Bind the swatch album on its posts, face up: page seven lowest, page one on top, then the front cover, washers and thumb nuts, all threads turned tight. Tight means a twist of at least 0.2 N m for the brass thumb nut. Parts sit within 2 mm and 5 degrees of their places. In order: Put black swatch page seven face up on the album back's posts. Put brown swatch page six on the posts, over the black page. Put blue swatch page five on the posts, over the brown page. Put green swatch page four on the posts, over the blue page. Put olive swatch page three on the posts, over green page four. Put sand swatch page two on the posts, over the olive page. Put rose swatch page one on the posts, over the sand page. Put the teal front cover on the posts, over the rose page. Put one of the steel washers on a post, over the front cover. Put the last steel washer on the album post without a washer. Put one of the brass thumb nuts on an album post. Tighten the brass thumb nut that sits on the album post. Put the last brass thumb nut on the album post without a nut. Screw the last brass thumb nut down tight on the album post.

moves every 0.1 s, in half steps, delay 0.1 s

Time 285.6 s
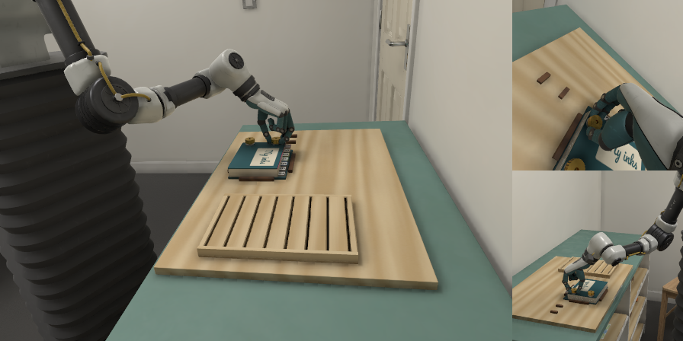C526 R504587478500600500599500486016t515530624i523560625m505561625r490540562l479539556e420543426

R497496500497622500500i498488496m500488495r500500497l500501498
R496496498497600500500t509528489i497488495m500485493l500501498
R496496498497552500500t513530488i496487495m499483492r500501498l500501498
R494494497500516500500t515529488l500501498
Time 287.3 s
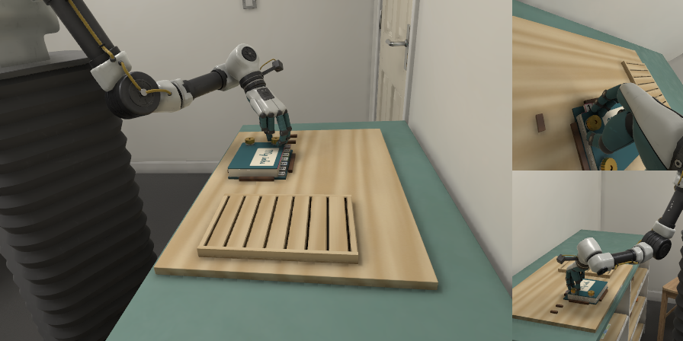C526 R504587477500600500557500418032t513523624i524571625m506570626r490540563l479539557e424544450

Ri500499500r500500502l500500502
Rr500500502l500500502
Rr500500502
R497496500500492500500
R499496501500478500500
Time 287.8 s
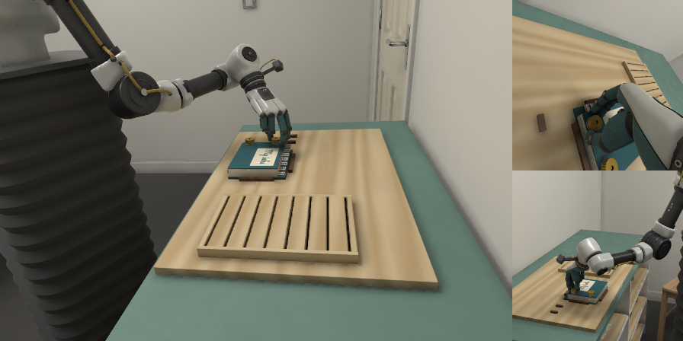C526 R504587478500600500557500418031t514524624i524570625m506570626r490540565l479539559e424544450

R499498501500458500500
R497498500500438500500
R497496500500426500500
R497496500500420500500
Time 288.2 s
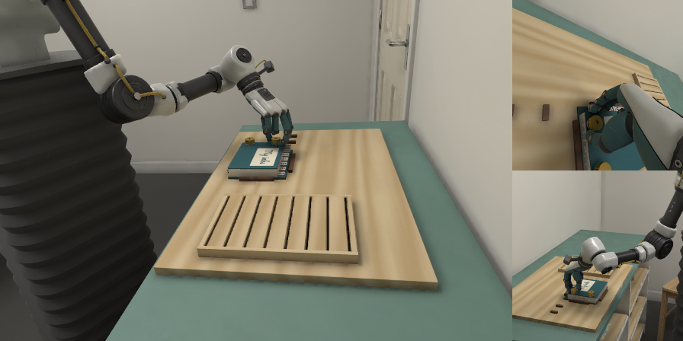C526 R504587478500600500578500437031t514524624i524570625m506570626r490540566l479539560e421545443

R499496501501428499500
R499498501501442499500
R499498501500462500500t501505500i500495500m500495500
R499496501500482500500
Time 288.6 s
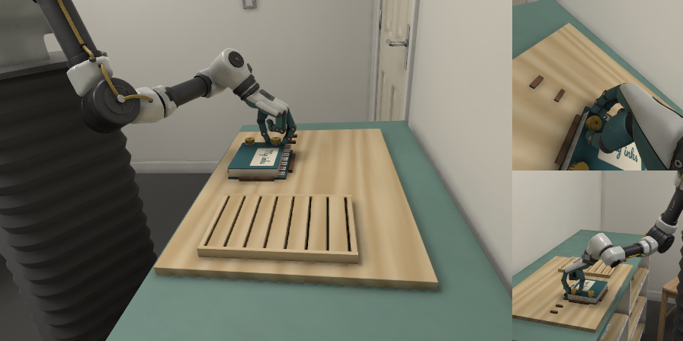C526 R504587478500600500599500487031t514524624i524569625m506570626r490540566l479539560e420543425

Ri500495500m500494500
Rt500499500i500495500m500494500
Ri500495500m500494500
R499498501i500494500m500499500
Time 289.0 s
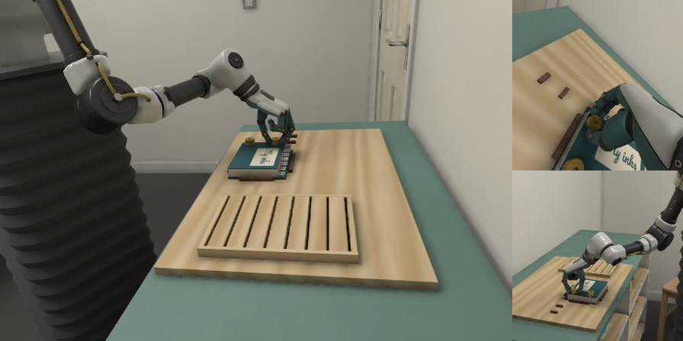C526 R504587478500600500600500491022t515527625i524563626m506563626r490540566l479539560e420542424

Rt501506499i499498499m500497498
Rt502517496i498493497m500493496r500501498l500500498
Rt503526492i498488495m500488494r500500497l501500497
Rt502522493i498489496m500489495r500500497
R499498501500522500500t503522493i498488496m499488495r500500497l501501497
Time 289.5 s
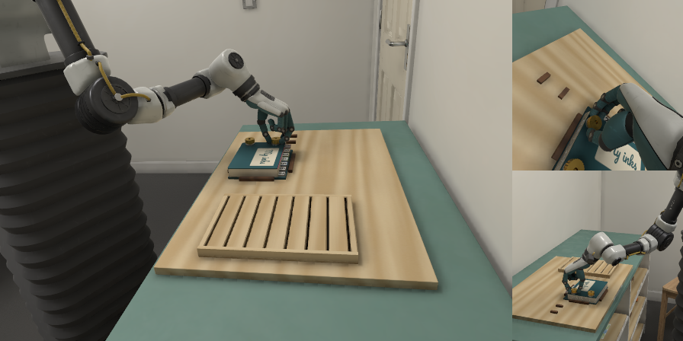C526 R504587478500600500600500491018t515529624i524561625m506561625r490540564l479539558e420543424

R500498500500566500500i498487496r500500497
R500498500500604500500t504524491i498487495m499487494r500500497l500500498
R499498501499620501500t506528490i497487495m500485494r500500497l500500498
R496498498499602501500t507531488i497488495m500482492l500500498
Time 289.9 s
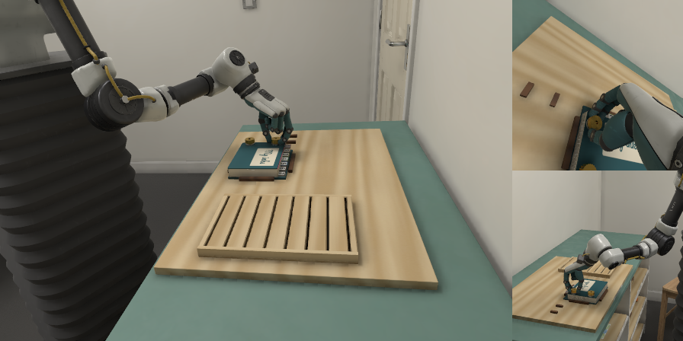C526 R504587478500600501588500453016t512529624i524558625m506562625r490540560l479540555e420545437

R494496497497556500500t510530488m499479490r500501498l500501498
Rt513530488i498491496m497478489l500501498
Rt516530488m495478489r499501499
hold
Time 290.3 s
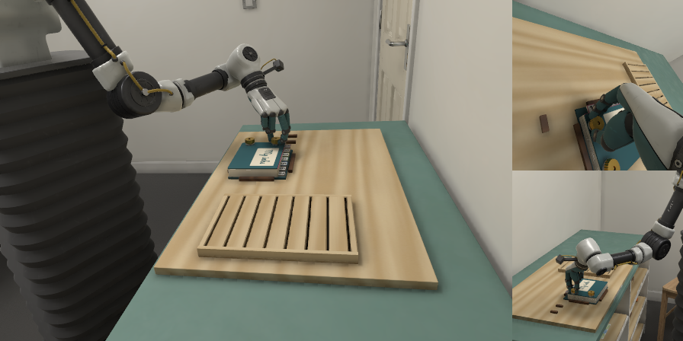C526 R505587478501600500558499418014t507530623i523555624m510564626r490541558l479541552e424544450

Rt510517495i499496498m498487494r500501499
Rt500501500i500499500m502498500r501500500
Rt499498500i499501500m503502500l500500501
Rt499496500i500503500m502503500
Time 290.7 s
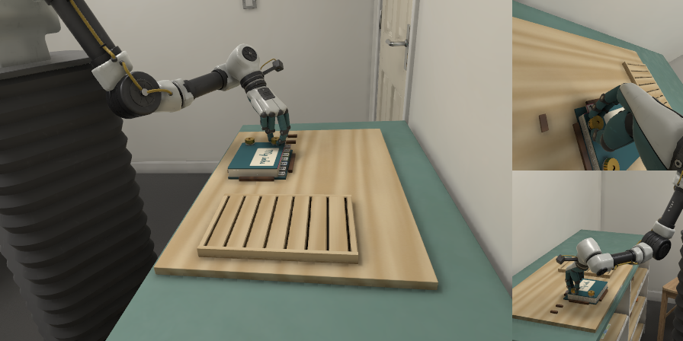C526 R504587478501600500558499418016t507530623i524557624m508565627r491541557l478541552e424544450

Rt502492500i500509500m502507499r500499502l500500502
Rt505493501i500511501m499506499r499500504l500500503
Rt506497501i499511500m498503499r499499503l500500503
Rt505501501i499505501m497499500l501498505
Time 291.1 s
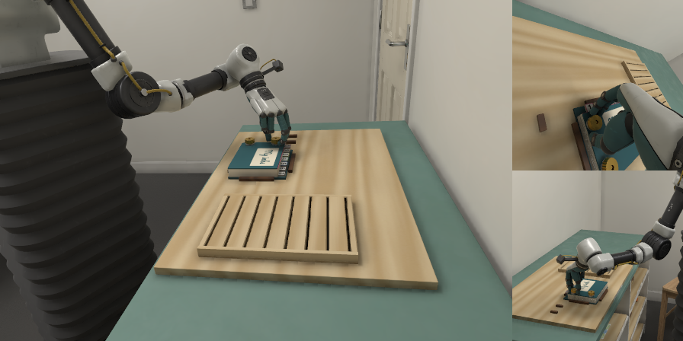C526 R504587478500600500557499418031t509523624i524566625m510571626r491541559l478541554e424544450

Rt504502500i500501500m498498500r500500502l501498503
Rr500500502l501499503
Ri500499500r500500502l500500502
Rr500500502
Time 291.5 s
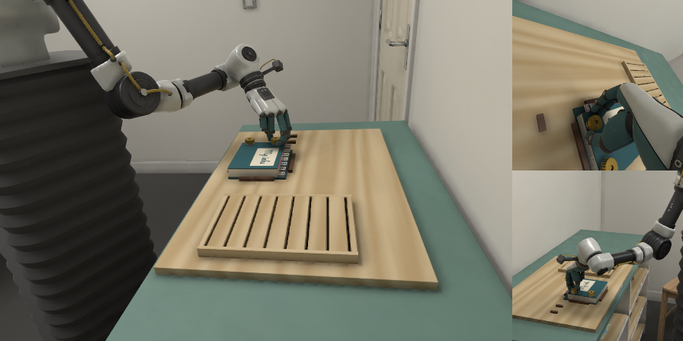C526 R504587478500600500557500418031t515524624i524570625m506570626r490540564l479539559e424544450

Rr500500502
R497494500t500499500r500500502
R497486500r500500502
R497468500501500499500t500493500i500507500m500507500
R494446500502500493500
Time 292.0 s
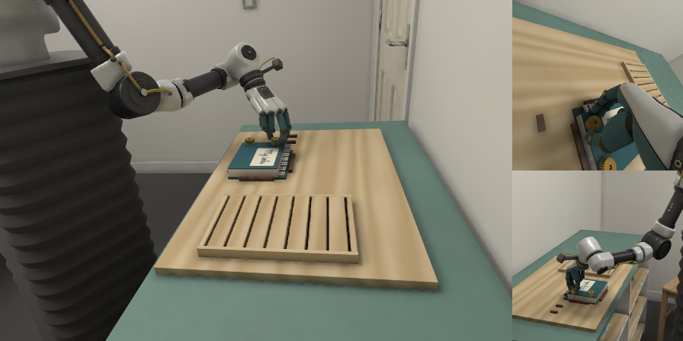C526 R504584478501600500557500418035t515522624i524572625m506572626r490540566l478539560e424544449

R483426499501500486500t500491500i500509500m500509500
R469412499501500480500t500493500i500506500m500506500
R456404499501500477500t500493500i500507500m500507500
R448406499500500476500
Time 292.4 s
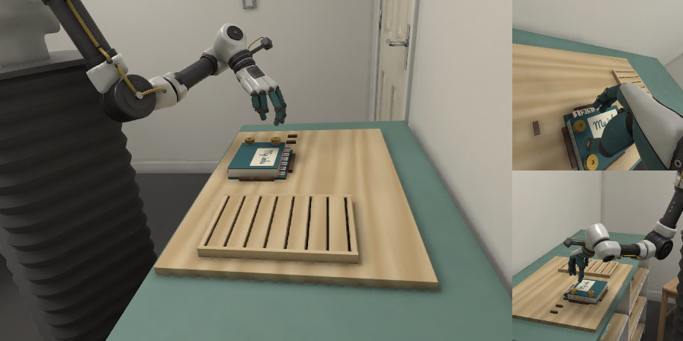C526 R500569477512599501557494418053t514513624i524581625m507581626r490540566l479539560e422545447

R448420499500500479500
R459440499501500483500
R475464499
R489484499500500497500
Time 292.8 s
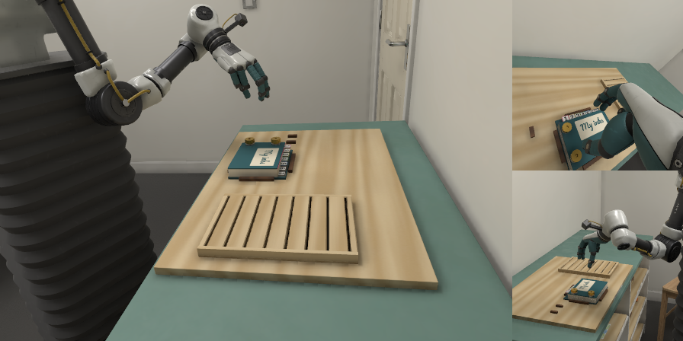C526 R491555477526597502556487418060t514510624i524584625m507584626r490540566l479539560e414548448

hold
hold
hold
hold
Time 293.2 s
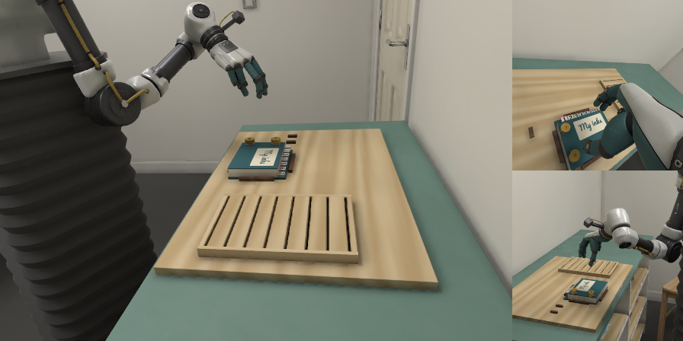C526 R491554476526597502556487418060t514510624i524584625m507584626r490540566l479539560e413548448

hold
hold
hold
hold
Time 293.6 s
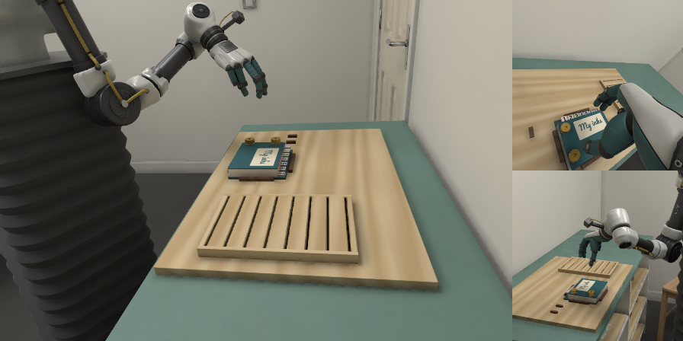C526 R491554477526597502556487418060t514510624i524584625m507584626r490540566l479539560e413548448

hold
hold
hold
hold
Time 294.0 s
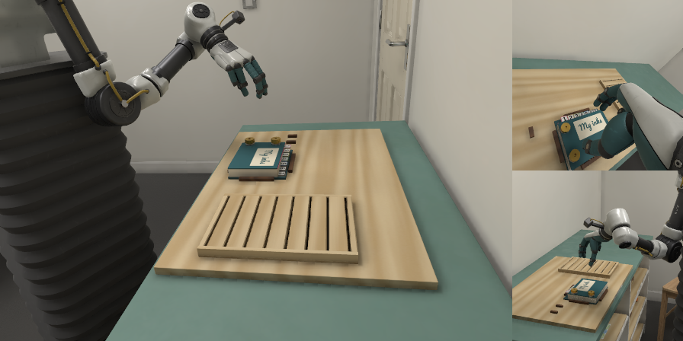C526 R491554477526597502556487418060t514510624i524584625m507584626r490540566l479539560e413548448

done
